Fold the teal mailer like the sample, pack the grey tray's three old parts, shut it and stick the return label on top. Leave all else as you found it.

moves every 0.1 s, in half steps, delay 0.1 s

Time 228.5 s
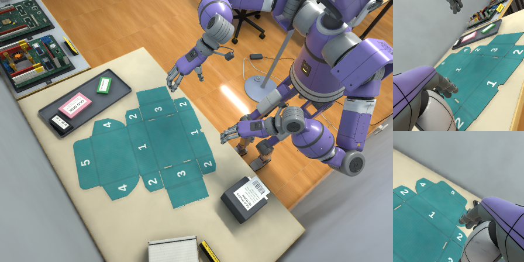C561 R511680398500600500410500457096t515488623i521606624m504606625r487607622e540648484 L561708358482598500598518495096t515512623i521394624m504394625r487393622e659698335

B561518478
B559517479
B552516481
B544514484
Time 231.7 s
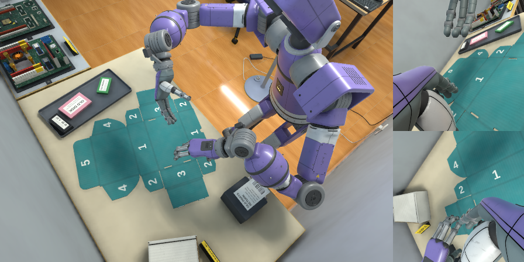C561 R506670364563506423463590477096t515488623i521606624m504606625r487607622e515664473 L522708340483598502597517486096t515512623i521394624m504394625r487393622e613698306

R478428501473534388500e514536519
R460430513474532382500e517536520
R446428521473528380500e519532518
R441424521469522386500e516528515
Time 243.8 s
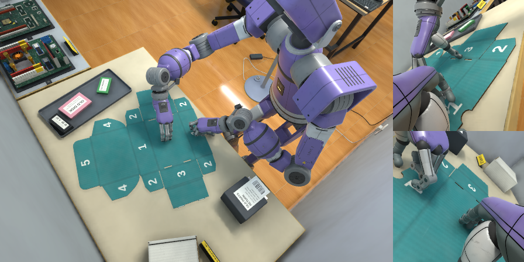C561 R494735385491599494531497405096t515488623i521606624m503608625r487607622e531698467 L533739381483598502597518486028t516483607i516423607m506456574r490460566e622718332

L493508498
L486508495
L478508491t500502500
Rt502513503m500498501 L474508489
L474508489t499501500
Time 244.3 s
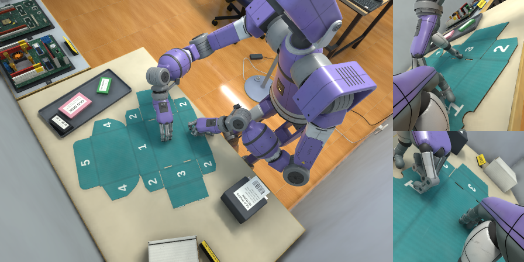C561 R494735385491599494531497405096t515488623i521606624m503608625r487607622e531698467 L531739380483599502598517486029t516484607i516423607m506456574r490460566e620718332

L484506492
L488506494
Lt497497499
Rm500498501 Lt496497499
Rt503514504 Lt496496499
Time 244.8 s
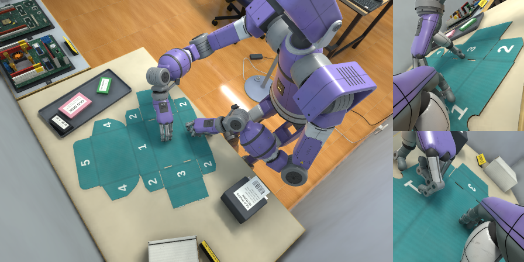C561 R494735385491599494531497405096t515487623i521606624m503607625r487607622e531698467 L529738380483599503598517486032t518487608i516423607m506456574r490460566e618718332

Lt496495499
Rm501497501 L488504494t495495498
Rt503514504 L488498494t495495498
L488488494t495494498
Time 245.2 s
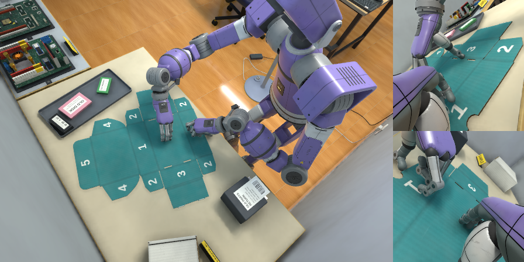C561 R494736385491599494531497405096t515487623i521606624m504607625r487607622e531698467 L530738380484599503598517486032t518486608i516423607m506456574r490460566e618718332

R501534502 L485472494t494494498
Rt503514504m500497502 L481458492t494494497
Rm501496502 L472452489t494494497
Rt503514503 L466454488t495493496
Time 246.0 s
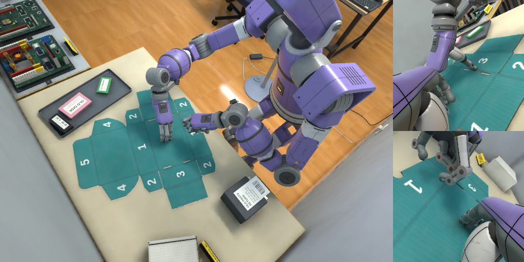C561 R494735385491599494530497405096t516487623i521606624m504607625r487607622e531698467 L525727378483598502597518486027t515482606i516423607m506456574r490460566e610717331

L500504500
Rt501515504m500495502 L519516506e522500493
L538528511500502500500
Rm500495502 L537542510
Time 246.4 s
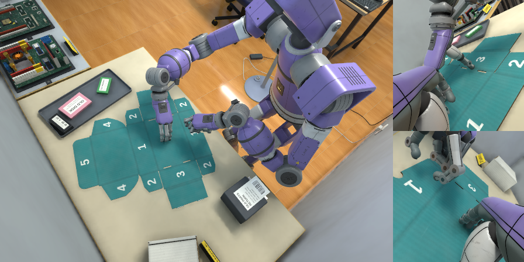C561 R494735385491599494530497405096t516487623i521606624m504607625r487607622e531698467 L528729379483598502597518486030t516484607i516423607m506456574r490460566e612717331

Rt500515504 L522550506
L507546502
L496532498
L493520498
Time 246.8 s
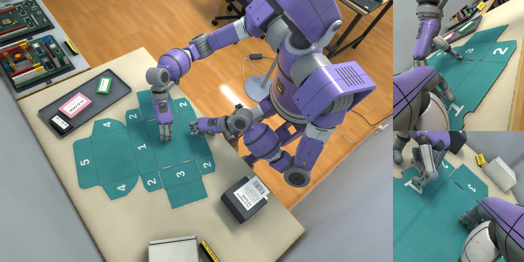C561 R494735385491599494530497405096t516488623i521606624m504607625r487607622e531698467 L533738380482598503597518485030t516484607i516423607m506456574r490460566e621717331

hold
hold
Rt501514503m501494502
R502534503 L495508496
L485508494
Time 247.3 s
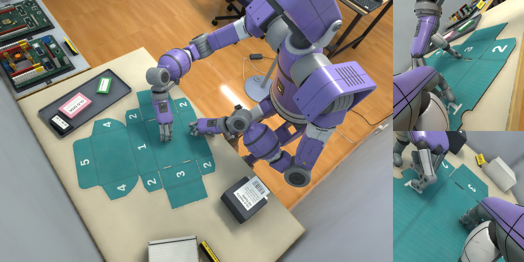C561 R494735385491599494530497405096t515488623i521606624m504607625r487607622e531698467 L533739380483598503597517485029t516484607i516423607m506456574r490460566e621717331

L476508491
Rm502494501 L473508490
L476508491
L481506492t499498500
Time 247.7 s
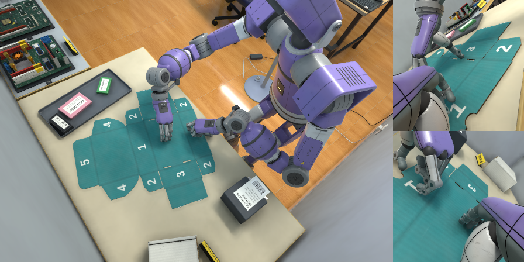C561 R494735385491599494530497405096t515487623i521606624m503607625r487607622e531698467 L530739379483599503597517485030t517485607i516423607m506456574r490460566e619717331

L485506494
Rt502515504 Lt496496499
Lt496495498
Rt502516504m503493502 Lt495494498
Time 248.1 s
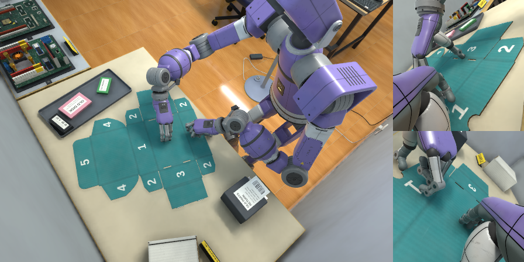C561 R494735385491599494530497405096t515487623i521606624m503607625r487607622e531698467 L529738379483599503597517485032t519487608i516423607m506456574r490460566e618717331

Lt495494498
R502536503 L486504495t495493498
L486498495t494493498
L485488494
L482472493t494493497
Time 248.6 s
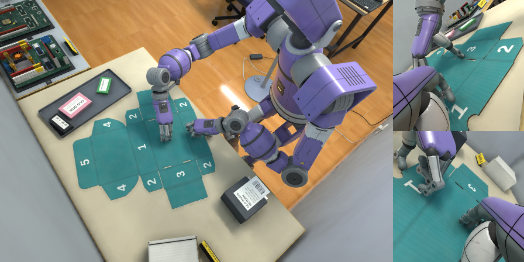C561 R494735385491599494530497405096t515487623i521606624m504607625r487607622e531698467 L529738379484599503598517485031t518486608i516423607m506456574r490460566e618717331

R502536503 L477460492t494492496
Rt503516504 L470454490t493492495
L465454486t493491495
Rm504492502 L473472490t496495496
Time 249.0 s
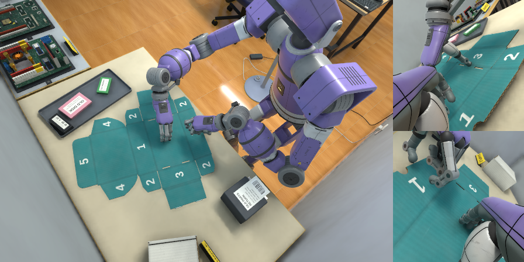C561 R494735385491599494530497405096t515488623i521606624m503607625r487607622e531698467 L526730378482598503597518486026t513481606i516423607m506456574r490460566e614717330

Lt503504501
L497500500t504506502
Lt504505502
Rt502516504
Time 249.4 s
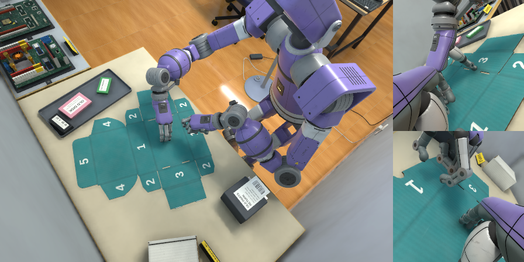C561 R494735385491599494530497405096t515488623i521606624m504607625r487607622e531698467 L524728377482598503597518485028t515482606i516423607m506456574r490460566e610716330

hold
L510508503
Rm502492503 L534518509500502500500
L541534512
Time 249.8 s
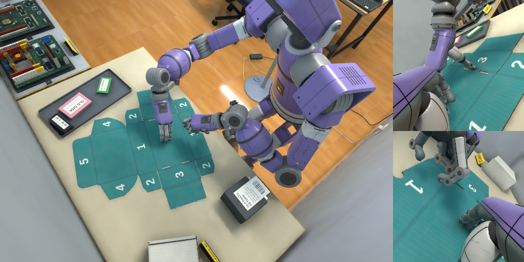C561 R494735385491599494530497405096t516488623i521606624m504607625r487607622e531698467 L526729378482598503597518485029t516484607i516423607m506456574r490460566e611716330

Rt501516504 L530546507500502500500
L512550503
Rm503492502 L500540500
L496526498e504498495
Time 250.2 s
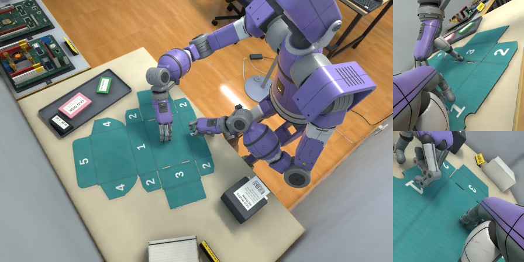C561 R494735385491599493530496405096t515488623i521606624m504607626r487607622e531698467 L532737380482598503597518484029t516484607i516423607m506456574r490460566e620717330

L496512498
hold
hold
Rm503492501 L486508495
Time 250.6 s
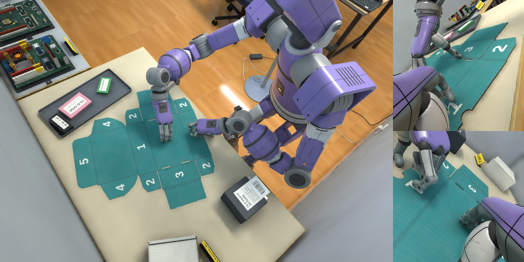C561 R494735385491599493530496405096t515488623i521606624m504607626r487607622e531698467 L532739379482598503597518484029t516483607i516423607m506456574r490460566e621717329

L480508493t500501500
Rt502516503 L476508491
L476508491
L482508493500500500500
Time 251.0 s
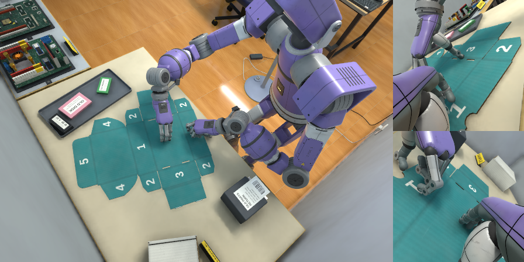C561 R494735385491599494530497405096t515487623i521606624m504607625r487607622e531698467 L529739379483598503597517484030t517485607i516423607m506456574r490460566e619717329

Rt503517504m504492502 Lt498499500
Lt497498499
Lt497497499
Lt496496499
L489508496
L489504496t495495499
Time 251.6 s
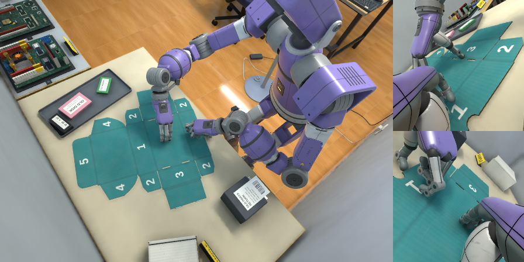C561 R494735385491599494530497405096t515487623i521606624m504607625r487607622e531698467 L529738378484599503597516484032t518486608i516423607m506456574r490460566e617717329

L489502496
Rt504517504m504491502 L488500494t495494498
L488500494t495494498
Lt494494497
Lt494494497
Rm504491502 Lt494493497
Lt494493497
L486498495t494493496
L486496495t493493496
Rt504518504 L486494495
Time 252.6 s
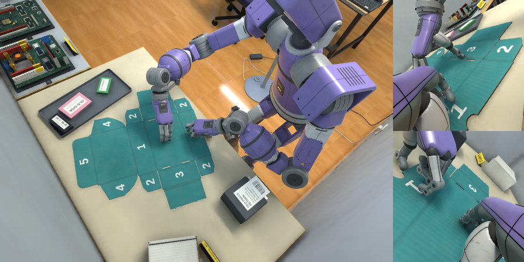C561 R494735385490599494530497405096t515487623i521606624m504607625r487607622e531698467 L529738379483599503597517484030t517485608i516423607m506456574r490460566e618717329

L485492494
Rm504491502 L485492494t494493495
L485490494
Rt504517504
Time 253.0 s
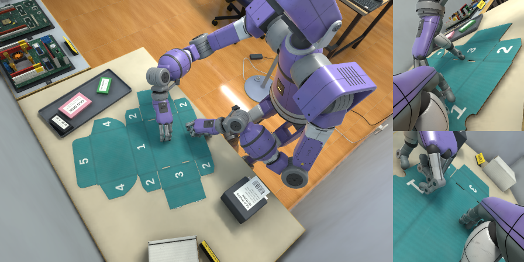C561 R494735385491599494530497405096t515488623i521606624m505605625r487607622e531698467 L529737379483599503597517484029t516484608i516423607m506456574r490460566e617717329

Rt504516504m502493502
Rm502494502 L482498493
Rt504515504m501495502
L482496493t496495496
L482488493
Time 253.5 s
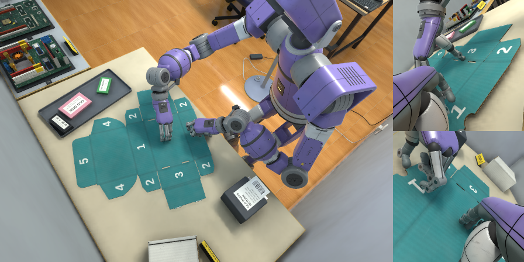C561 R494735385491599494530497405096t514488623i521606624m506604625r487607622e531698467 L530737379483599503597517484029t515483607i516423607m506456574r490460566e617717329

Rt505514504m501496502 L480480493
L476472491t496496495
Rm500497502 L473466490
L467464490
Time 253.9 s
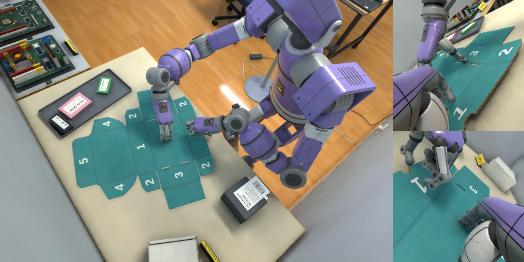C561 R494735385491599493530496405096t514489623i521606624m505604625r487607622e531698467 L529733378483599503597517484029t515483607i516423607m506456574r490460566e615716329

Rt506513503m501498502 L464468489
Rm501498502 L471482492t497497497
hold
Rt506513503m500499501 Lt498500498
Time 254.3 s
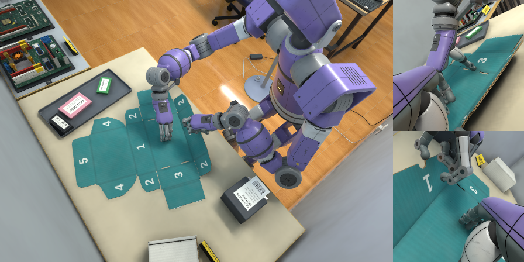C561 R494735385491599493530497405096t514488623i521606624m505604626r487607622e531698467 L525727377483598503597517484026t514480605i516423607m506456574r490460566e610715329

Lt499501498
Rm500500501 L493506498t499502499
L523522508
Rt507512503 L549538516t499502499
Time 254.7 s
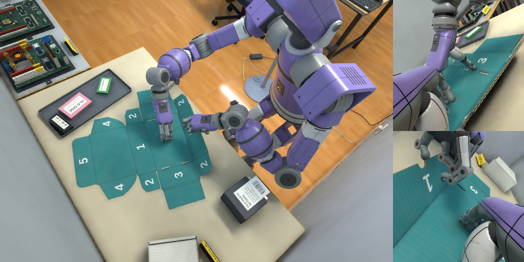C561 R494735385491599494531497405096t515488623i521606624m505605626r487607622e531698467 L526727377483598503597518484027t514481606i516423607m506456574r490460566e610715329

Rm500501501 L540552513t500502499
R505536504 L510556503t502503500
R504534502 L481538494t502502501
Rm500502500 L470514490t502502501
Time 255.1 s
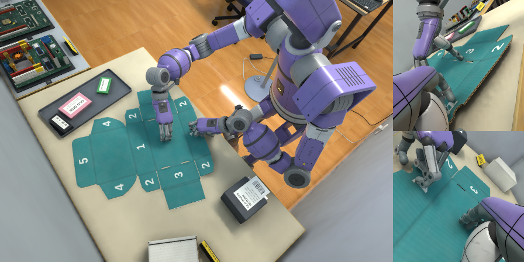C561 R494735385491599494531497405096t515488623i521606624m505605626r487607622e531698467 L532738379483598503597518484028t515482606i516423607m506456574r490460566e620717330

L463500488
Rt506510503m499503500 L462492486
L472482486501498502500
Rt506509502 L482470483501496504500e485492486
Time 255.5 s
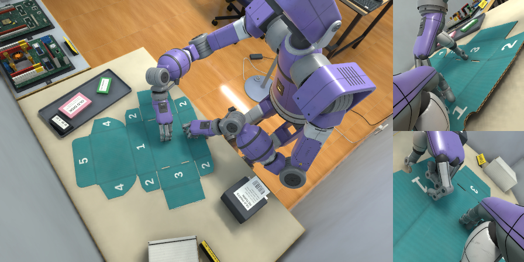C561 R494735385491599494531497405096t515489623i521606624m505605625r487607622e531698467 L525737377483598503597518484029t516484607i516423607m506456574r490460566e616717329

L482462476500494503500e481490484
Rm499504501 L476458468500492500500
L468460464501492502500t498499499
Rt507509502 L462466456502494506500
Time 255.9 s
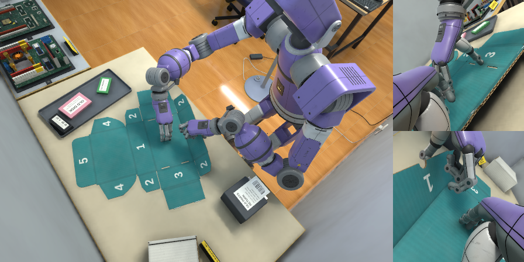C561 R494735385491599494531497405096t515488623i521606624m504605625r487607622e531698467 L521729372481598502597520489031t518485608i516423607m506456574r490460566e611715327

Rt507508502m499505500 L457476449500498507500t496498498
L458488447500500507500
L458498447500502507500t496497498
Rt507507502 L460506450500504507500t496498498
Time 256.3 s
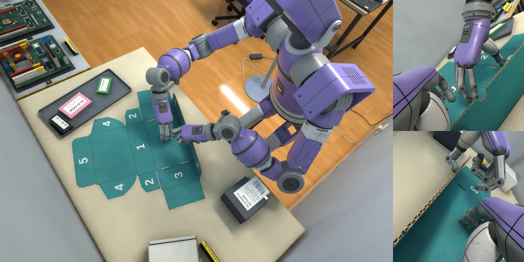C561 R494735385491599494531497405096t515488623i521606624m504606625r487607622e531698467 L513725363475597503596525491030t518485607i516423607m506456574r490460566e608712323

L467512455499508506500t496498499
Rt507507502 L476516465500512500500t496499499
L499512478498514494500
Rt507507502 L518504491497516490500
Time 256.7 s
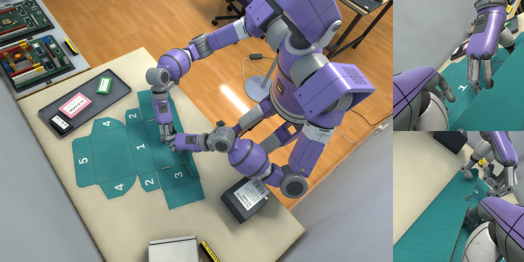C561 R494735385491599494531497405096t515488623i521606624m504607625r487607622e531698467 L508726355474596504595527484028t515483606i516423607m506456574r490460566e608708318

Rt507506501 L529500498496516485500t499501500
R504534505 L532500496497514482500
Rt506506501 L532504489498514484500t500501500
Rt506505501 L536510481496514485500t501501500
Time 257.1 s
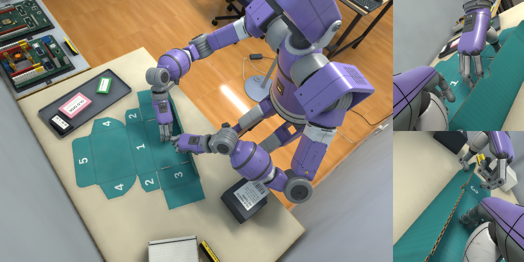C561 R494735385491599495531498405096t515488623i521606624m504608625r487607622e531698467 L515726354484599504595517474028t514483606i516423607m506456574r490460566e608704313

Rt505504501 L536512475495514484500
Rt505503500m500501500 L540514473495514484500
Rt504503500m500501501 L549518466497518490500t500501500
L556522461499522496500
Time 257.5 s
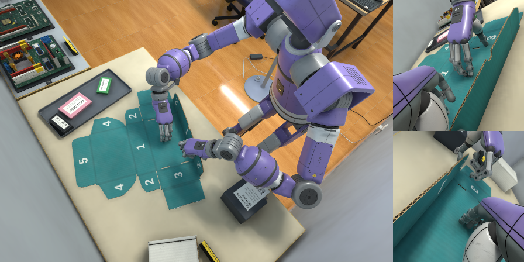C561 R494735385491599495531498405096t515488622i521606624m504608625r487607622e531698467 L524728349494600502593506464029t515484607i516423607m506456574r490460566e612699307

Rt506503501m500500501 L538516471502516499500t501500500
Rt505504501
Rt504504501
hold
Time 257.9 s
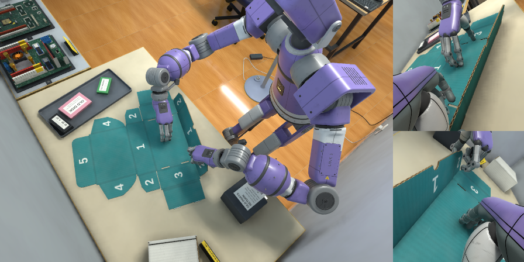C561 R494735385491599494531497405096t515487622i521606624m504607625r487607622e531698467 L531730345495600503589506455029t516484607i516423607m506456574r490460566e621693301

Rm500500501
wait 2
L497504500
Rm501499501
hold
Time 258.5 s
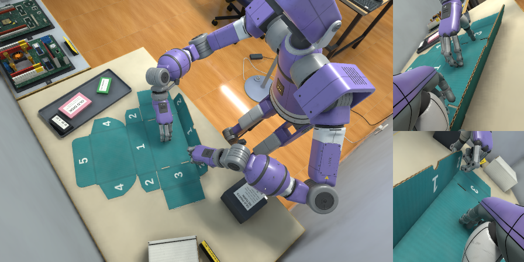C561 R494735385491599495531498405096t515487622i521606624m504607625r487607622e531698467 L531730345495600503589506455029t516484607i516423607m506456574r490460566e621693301

hold
hold
hold
Rm500498501
hold
hold
hold
hold
Rm501497501
hold
hold
Rm501497502
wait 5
Rm501496502
L493500498500506500500
Rm501496501 L482496493501518502500
L472492486502526503500
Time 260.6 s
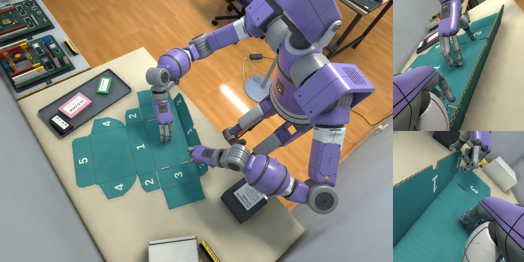C561 R494735385491599494531497405096t515487622i521606624m504607626r487607622e531698467 L530730345495600503589506454029t516484607i516423607m506456574r490460566e620693301

L469490486502528503500
L465488494504532505500
L458482504506534508500
L453480517509536508500t499500500
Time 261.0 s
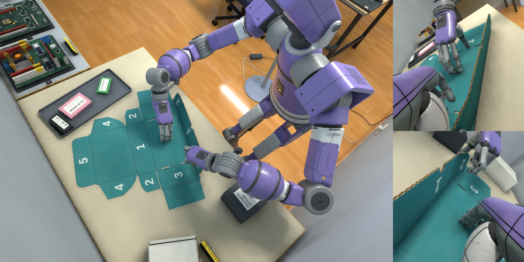C561 R494735385491599494531498405096t515487622i521606624m504607625r487607622e531698467 L525728343493600506577509437029t517484607i516423607m506456574r490460566e614691300

L458482531508538507500
L465486544506538505500
Rm500496502 L473492550504534502500
L483500555501532502500
